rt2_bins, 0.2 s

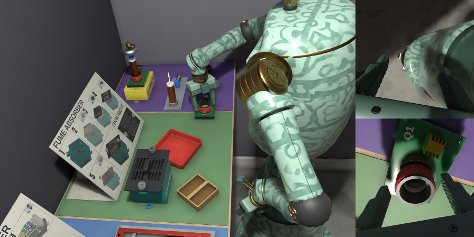R 389 -71 879, -10 7 -99, -62 -79 0, 72. L 95 209 671, 37 -21 -91, -51 -86 -1, 71. Base. Camera -147 921 1750, 44 -64 -64, -87 -47 -13

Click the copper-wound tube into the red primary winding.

0 129 127 153 127 127 128 91 128 128 128 128 128 128 90 128 128 128
